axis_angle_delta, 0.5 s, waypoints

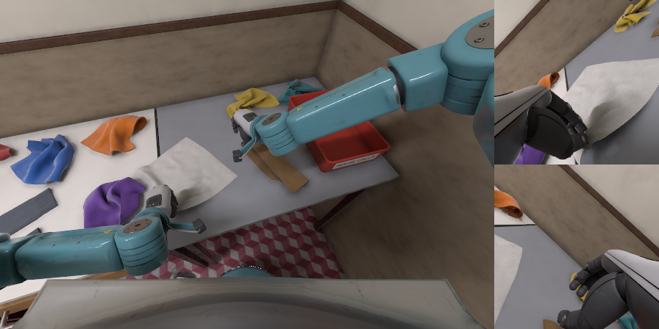R 528 19 115, 23 15 -96, 89 38 27, 33, tips 15 23 124, 21 71 125, 4 71 125. L 329 203 48, 14 3 -99, -90 -42 -14, 0, tips 15 -42 122, 21 -56 124, 4 -56 124. Base. Head 0 57. Camera 143 0 554, 54 0 -84, 0 -100 0

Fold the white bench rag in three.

right position: -4.0 3.1 -2.9; rotation: -0.23 0.46 0.85 15.4; gripper: 3.3; thumb: 0.0 0.0 0.0; index: 0.0 0.0 0.0; middle: 0.0 0.1 0.0
left thumb: 0.0 -0.4 -0.1; index: 0.0 0.4 -0.1; middle: 0.0 0.1 -0.1
base: 0.0 0.0 0.0
